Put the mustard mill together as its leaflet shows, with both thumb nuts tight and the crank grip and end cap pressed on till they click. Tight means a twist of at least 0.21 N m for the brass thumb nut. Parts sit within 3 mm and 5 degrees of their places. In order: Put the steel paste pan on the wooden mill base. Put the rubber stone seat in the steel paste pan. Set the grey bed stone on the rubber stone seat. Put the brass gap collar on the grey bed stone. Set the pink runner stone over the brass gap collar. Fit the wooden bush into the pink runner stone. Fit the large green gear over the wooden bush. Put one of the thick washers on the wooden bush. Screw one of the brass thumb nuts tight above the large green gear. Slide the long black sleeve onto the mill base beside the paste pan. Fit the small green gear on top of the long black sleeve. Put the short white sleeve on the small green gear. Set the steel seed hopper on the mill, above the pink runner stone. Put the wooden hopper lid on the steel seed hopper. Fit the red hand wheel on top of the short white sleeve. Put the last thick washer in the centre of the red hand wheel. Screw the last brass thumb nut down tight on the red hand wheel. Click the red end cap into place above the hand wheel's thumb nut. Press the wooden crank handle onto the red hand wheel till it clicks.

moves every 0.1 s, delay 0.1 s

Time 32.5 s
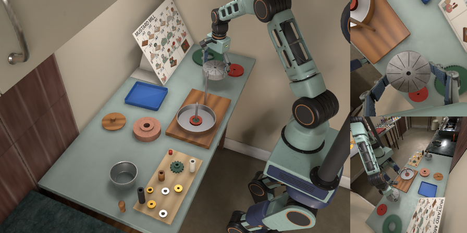C546 R543738563500600500432500573119e576624494

R464462482
R464464478
R465466474
R466467471
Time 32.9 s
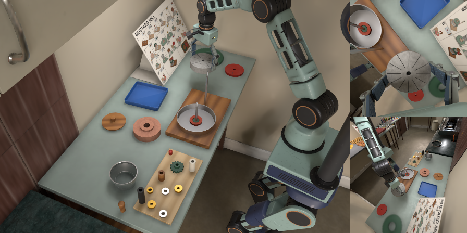C546 R528723554500600500432500573119e572619486

R468470468
R469473464
R471477461
R472481458
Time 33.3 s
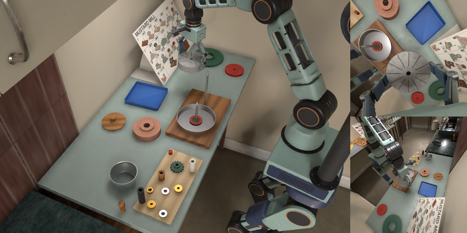C546 R514712539500600501432500573119e571615476

R475487453
R479493451
R484501450
R489509450
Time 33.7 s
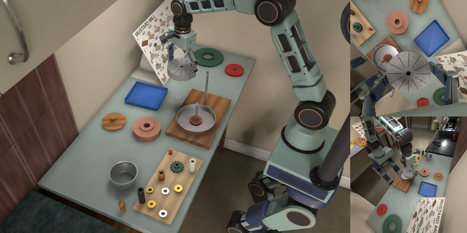C546 R505710518500600501432500573119e570611467

R496519454
R502524462499500500500e499496485
R505521473
R504514484
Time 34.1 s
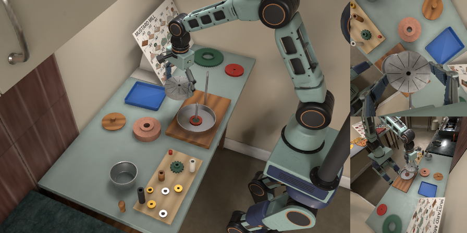C546 R504720501500600500432500573119e571609460

R503506493
R502501497
hold
hold
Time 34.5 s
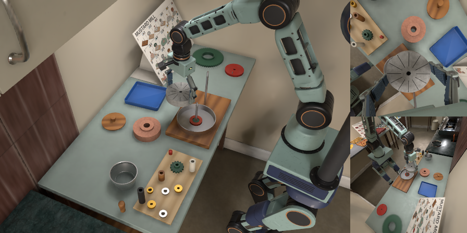C546 R505723499500600500432500573119e570609460

R500497500
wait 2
R508499498
R516499497
R526496495
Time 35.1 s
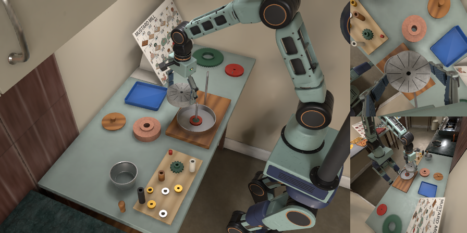C546 R508724498500600500432500573119e572608459

R531493494
R532496494
R526501495
R515507497
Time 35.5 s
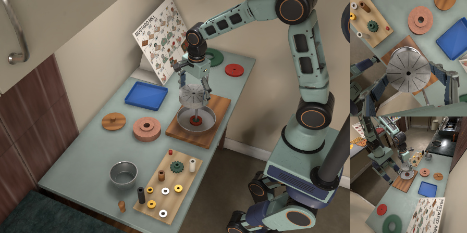C546 R521723496499600500432500573119e581603456

R506510499
R501511500
R500512500
R500518499
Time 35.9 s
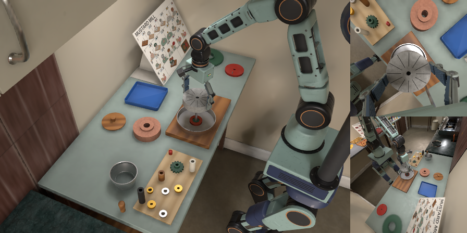C546 R522729496500600500432500573119e579604458

R500526500
R500531500
R501532500
R500531500
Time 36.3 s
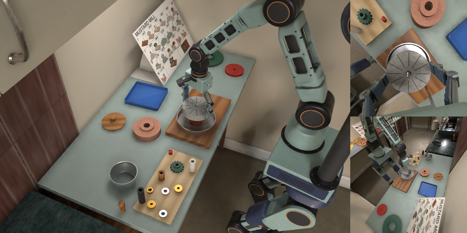C546 R522744496500600500432500573119e571609462

R500528500
R500520499
R500510499
R501502500
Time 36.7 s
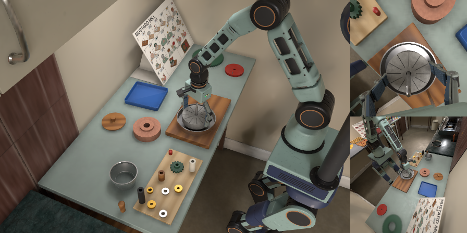C546 R522754496500600500432500573119e566613465

R501499500
hold
hold
R501502500500500500512
hold
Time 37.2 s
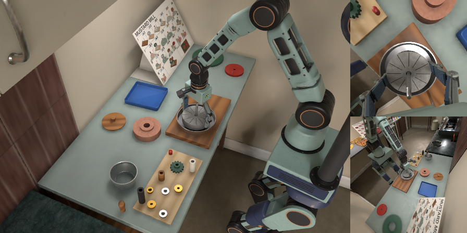C546 R522754496500600500432500573119e566613465

hold
hold
hold
hold
R500493500
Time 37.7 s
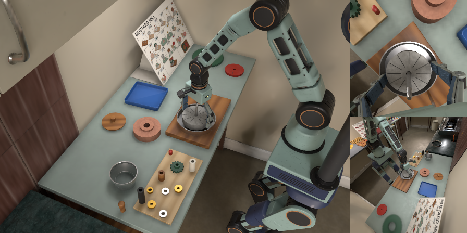C546 R523754496500600500432500573131e566613466

R499484500
R497473498
R494468494500500500460
R484469485500500500460
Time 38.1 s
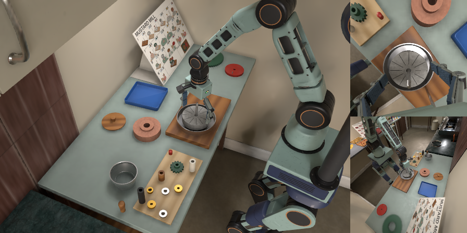C546 R521744495499600500432499573131e571609462

R476475475500500500460
R473483465500500499460
R475490459499500499460e493499480
R478495455499500500460
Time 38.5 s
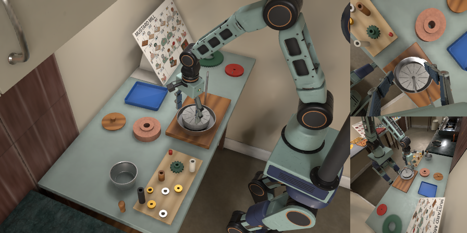C546 R511736481500600500432500573084e571607454

R481497452500500500460
R485499451500500500470
R486501450
R487504451
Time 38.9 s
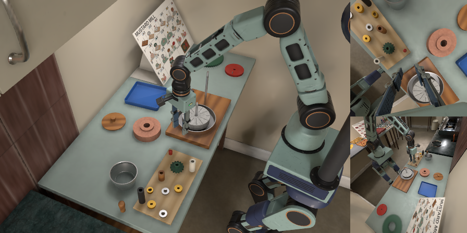C546 R504735459500600501432500573040e568608445

R488505450
R487506450
R486507450
R484509452
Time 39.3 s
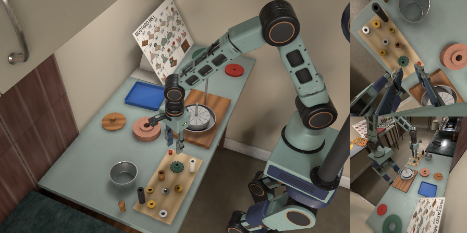C546 R498738437501600501432500573040e564610437

R481509454
R477511457
R473513460
R469516466e475524481
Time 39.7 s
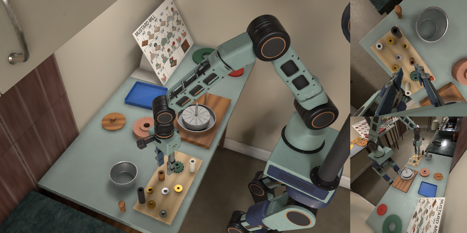C546 R488743418501600501432500573040e555617429

R468518475e476526484
R475517485
R485513494499500501500
R493507499
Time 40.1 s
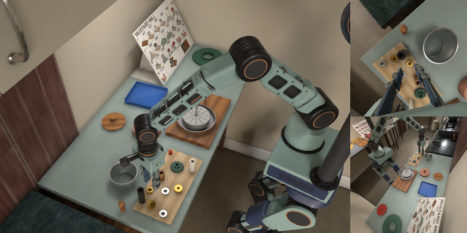C546 R478750411501600501432500573040e546627424

R498504500
hold
hold
hold
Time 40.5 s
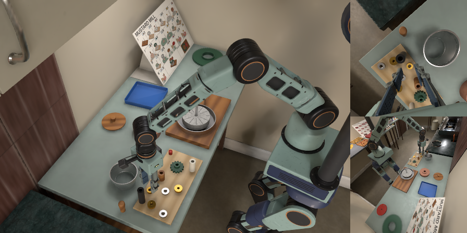C546 R477751411500600500432500573040e546628424

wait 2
R499505502
R499510504
R499516503
R500519501
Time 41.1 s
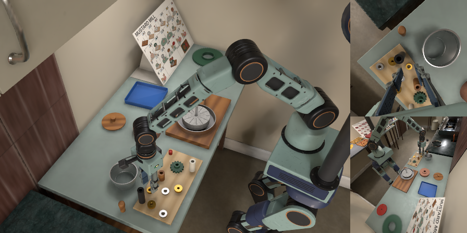C546 R477754412500600500432500573040e544630425

R500517500
R500512500
R500506500
R500503499
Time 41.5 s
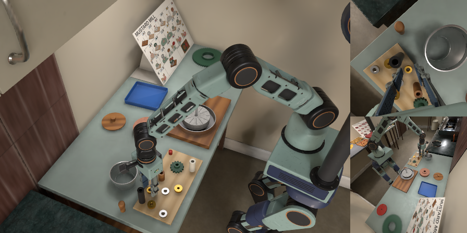C546 R477760412500600500432500573040e542633424

hold
hold
R500500500500500500461
hold
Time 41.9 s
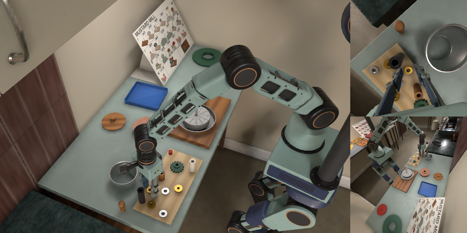C546 R477760412500600500432500573040e542633424

hold
hold
hold
hold
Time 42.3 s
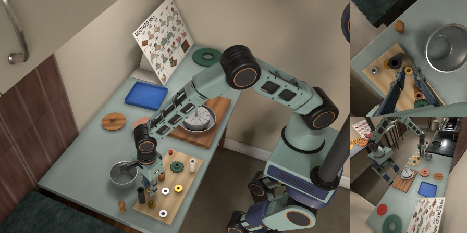C546 R477761412500600500432500573023e542633424

hold
hold
R500491501
R502481503
R506470511
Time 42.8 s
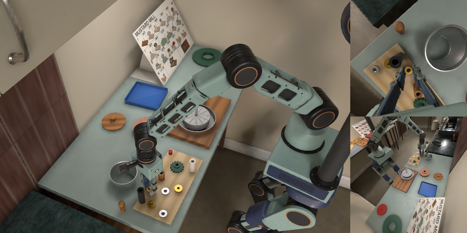C546 R477757412500600500432500573023e543630425

R511463521
R517464532
R521469540
R523476544
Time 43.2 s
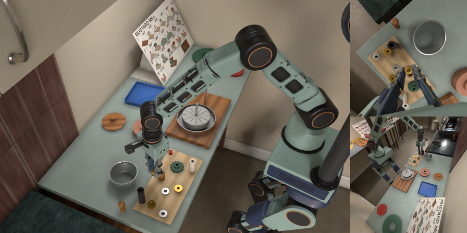C546 R484742425499600500432500573023e554618433

R524481545
R525484547
R525485547
R525487548e521487513
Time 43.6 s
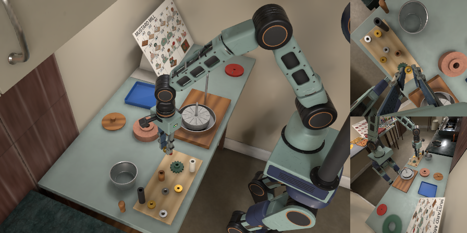C546 R494734445500600499432500573023e564610442

R525488548
R525489547
R525490548
R526490549
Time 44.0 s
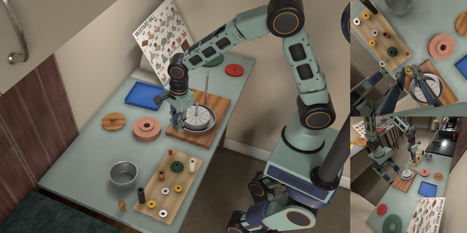C546 R505729466500600499432500573023e573606448

R525490547
R525490547
R523490544
R517492534501500499500
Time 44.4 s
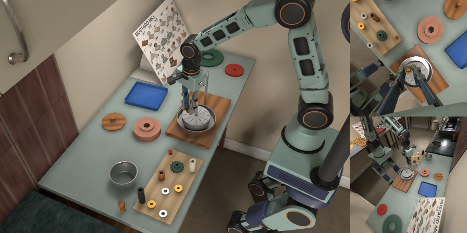C546 R516725486500600499432501573023e579603453

R511494522
R505497510
R502498504
hold
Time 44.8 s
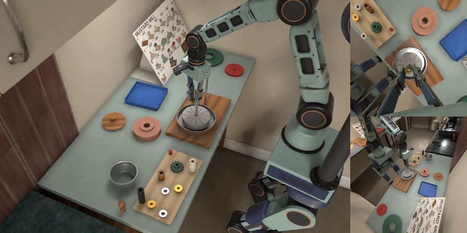C546 R519723492500600500432500573023e581603455

hold
hold
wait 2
R505503505
R510505509
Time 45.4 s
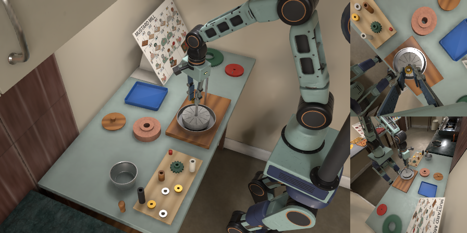C546 R520723493501600500432500573023e581603455

R509508509
R506510505
R503512502
R501514501
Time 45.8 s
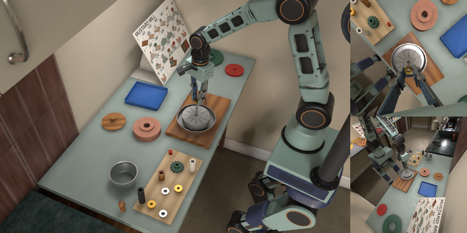C546 R523728496501600500432501573023e580604457

R500522500
R499530500
R500533500
R500532500
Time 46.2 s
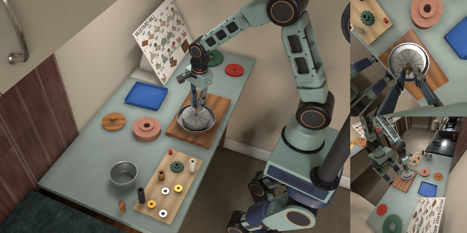C546 R523740496501600500432501573023e573608460

R500523500
R500514500
R500506500
hold
